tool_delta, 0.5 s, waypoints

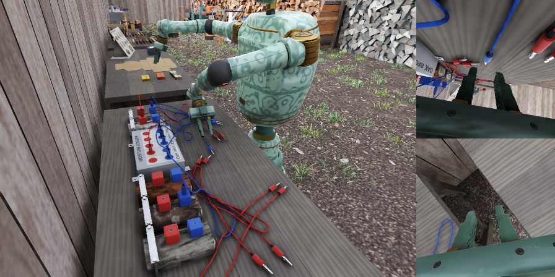R -322 356 1538, -34 94 4, 11 -1 99, 31. L -4 519 910, 23 64 -73, 95 0 31, 28. Base. Camera 578, 0 51 86, 100 0 0

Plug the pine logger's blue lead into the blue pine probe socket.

R500500500 L510503556500500500496 B500500500
